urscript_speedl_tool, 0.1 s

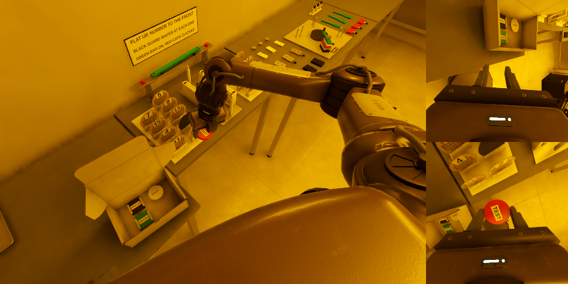R -31 604 442, -14 98 13, 90 7 43, 58. L -280 660 10, 26 74 62, 72 -57 39, 35. Base. Camera 797, 0 83 55, 100 0 0

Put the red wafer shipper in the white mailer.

speedl(in_tool([-0.176, -0.228, 0.044, 0.05, -0.08, -0.14]), a=5) # right
rq_move(129) # right
speedl(in_tool([0.000, 0.000, 0.000, 0.00, 0.00, 0.00]), a=5) # left
rq_move(174) # left
set_base([0.000, 0.000, 0.00])
